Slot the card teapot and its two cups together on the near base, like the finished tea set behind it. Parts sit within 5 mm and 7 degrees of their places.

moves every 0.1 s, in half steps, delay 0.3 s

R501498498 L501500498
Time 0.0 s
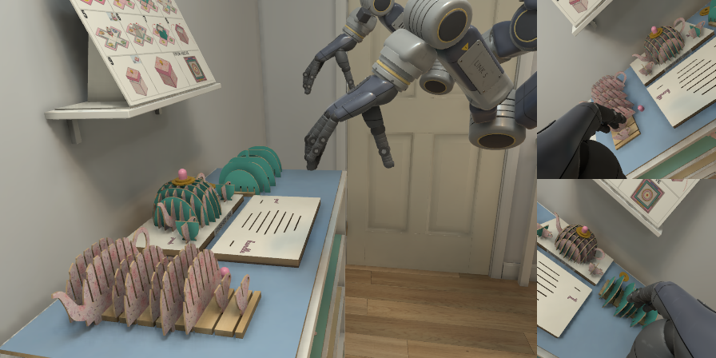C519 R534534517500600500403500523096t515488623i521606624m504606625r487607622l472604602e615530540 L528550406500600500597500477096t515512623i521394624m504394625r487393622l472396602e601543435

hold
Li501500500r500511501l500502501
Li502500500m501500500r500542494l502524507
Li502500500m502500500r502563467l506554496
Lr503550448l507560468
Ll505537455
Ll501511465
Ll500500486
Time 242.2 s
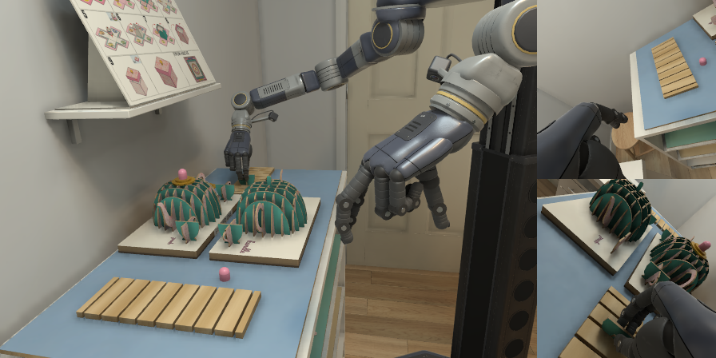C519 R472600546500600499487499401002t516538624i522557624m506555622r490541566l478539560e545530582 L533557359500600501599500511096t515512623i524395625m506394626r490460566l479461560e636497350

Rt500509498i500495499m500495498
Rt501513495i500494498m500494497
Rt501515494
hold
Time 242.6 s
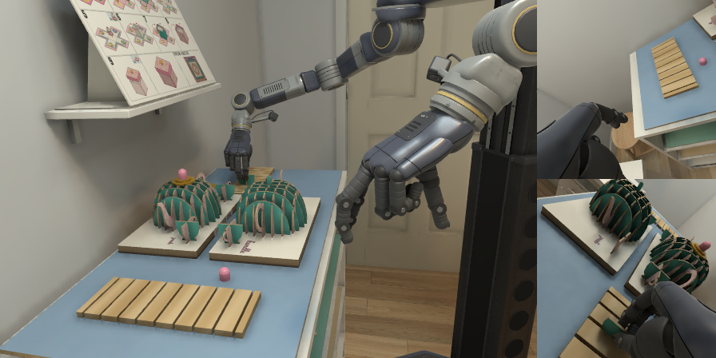C519 R472600546500600499487499401000t515540624i521555624m504553623r490541566l478539560e545530582 L533557359500600501599500511096t515512623i524395625m506394626r490460566l479461560e636497350

hold
R502478500
R502458500
R502448500
R504450501e502472511
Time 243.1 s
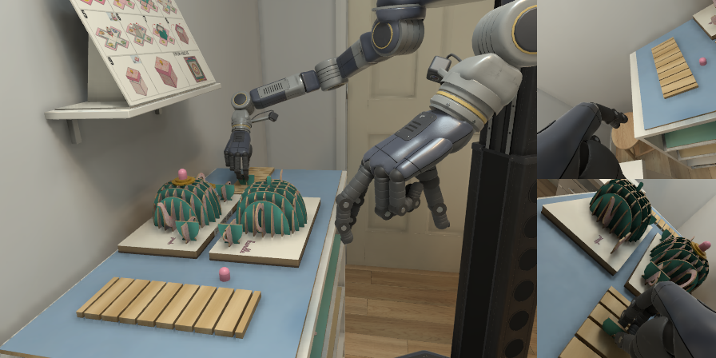C519 R472600546500600499487499401000t515541624i521555624m503553622r490541566l478539560e545530582 L533557359500600501599500511096t515512623i524395625m506394626r490460566l479461560e636497350

R502468500
R502488500
hold
hold
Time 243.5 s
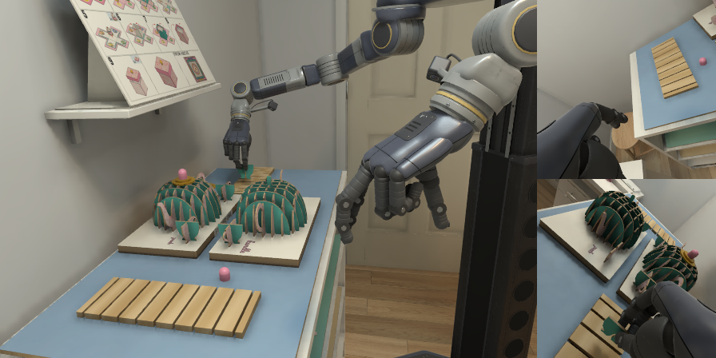C519 R472590546499600499487499401000t516541624i521555624m503553622r490541566l478539560e546525584 L533557359500600501599500511096t515512623i524395625m506394626r490460566l479461560e636497350

R509494479
R516486454500498500500
R523478431502498498500e499490504
R529474414502496498500e495484503
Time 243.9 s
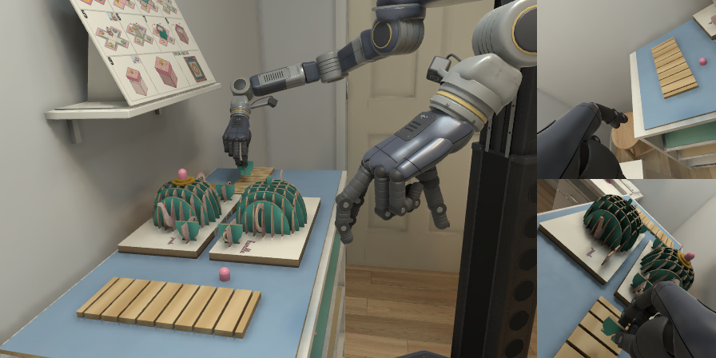C519 R472589546500600499487499401000t516541624i521555624m503553622r490541566l478539560e546524585 L533557359500600501599500511096t515512623i524395625m506394626r490460566l479461560e636497350

R534472403e490486500
R535470397500496498500e484484497
R535472397500496498500e474484490
R533478405e472488488
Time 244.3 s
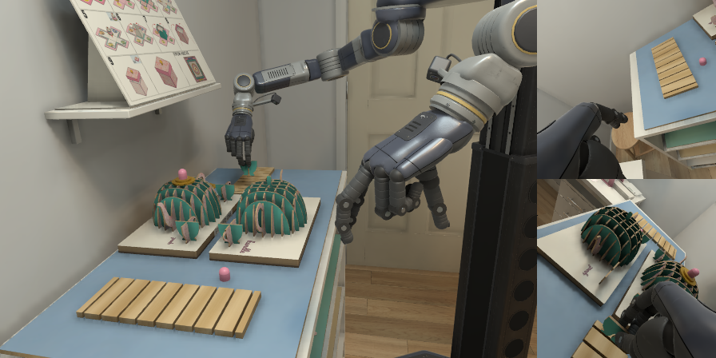C519 R476585532500600501489501401000t516541624i521555624m503553622r490541566l478539560e546522585 L533557359500600501599500511096t515512623i524395625m506394626r490460566l479461560e636497350

R526500430500498500500
R515522458
R508520483
hold
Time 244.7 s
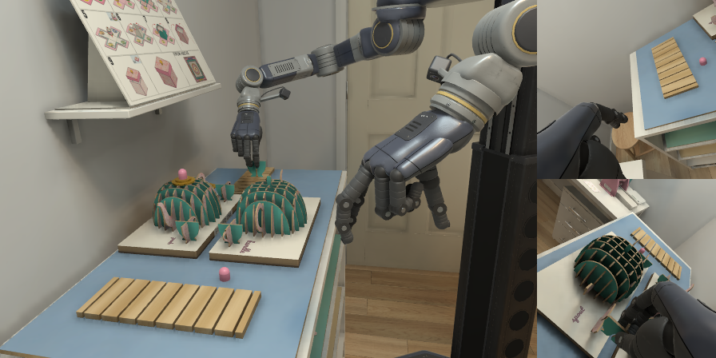C519 R483579510501600501491501400000t516541624i521555624m503553622r490541566l478539560e541519584 L533557359500600501599500511096t515512623i524395625m506394626r490460566l479461560e636497350

hold
hold
R500504500500498500500
R498510502
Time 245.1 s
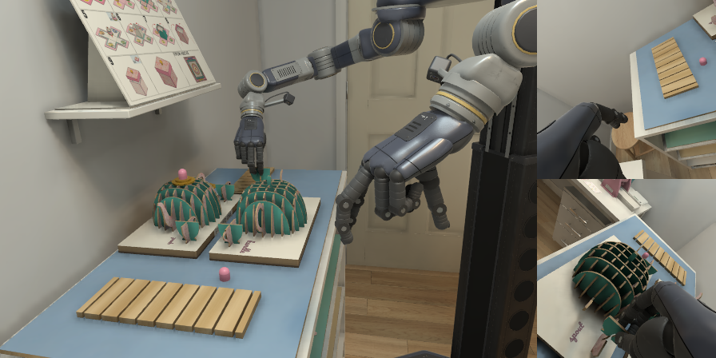C519 R485583505501600502492502400000t516541624i521556624m503553622r490541566l478539560e539521582 L533557359500600501599500511096t515512623i524395625m506394626r490460566l479461560e636497350

R498514502500498498500
R500516502
R502522500500500500500
R502528500
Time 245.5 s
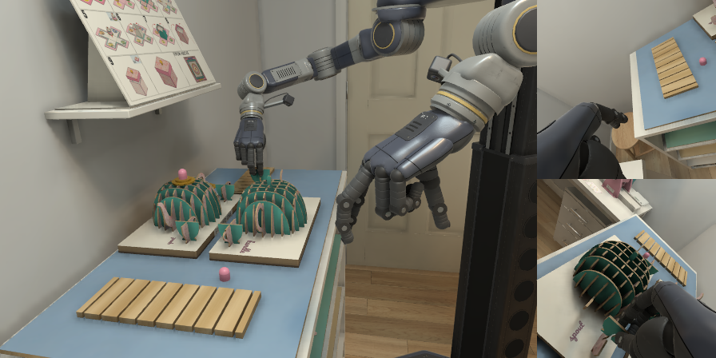C519 R485584505501600501493502400000t516541624i521556624m503553622r490541566l478539560e539522582 L533557359500600501599500511096t515512623i524395625m506394626r490460566l479461560e636497350

R502524500e499508496
R502518500e498502498
hold
hold
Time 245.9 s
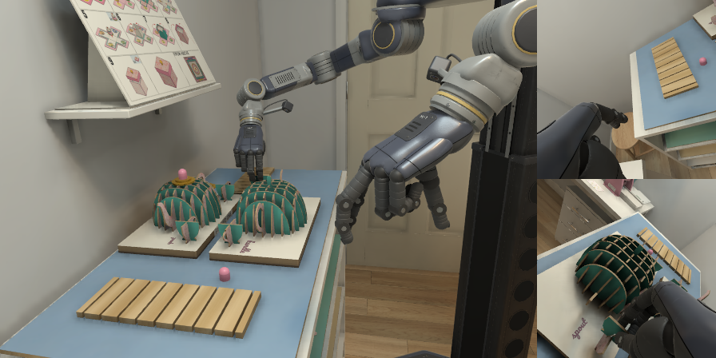C519 R485589505502600502493502400000t516541624i521556624m503553622r490541566l478539560e539525581 L533557359500600501599500511096t515512623i524395625m506394626r490460566l479461560e636497350

R502502502t499505498i500497499
hold
Rm501494497
Rt499496499i500503500m500504500
